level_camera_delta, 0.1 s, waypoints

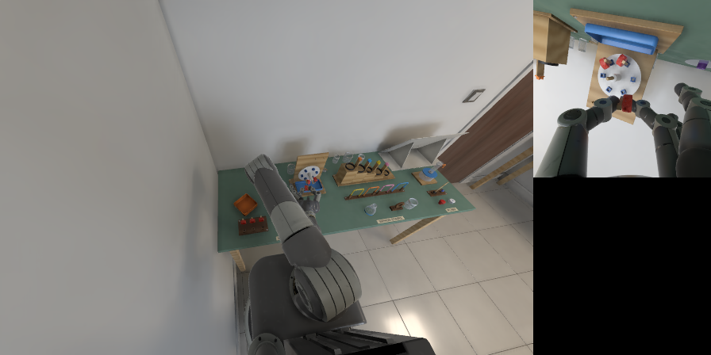R 238 849 582, 13 15 98, -97 21 10, 3, tips 0 -16 174, 30 94 176, 0 10 176, -30 95 176. Base. Camera 996, 0 79 62, 100 0 0

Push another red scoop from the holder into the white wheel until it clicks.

R508497509503496483497t500522489i500501500m500469483r500500500 B500500500
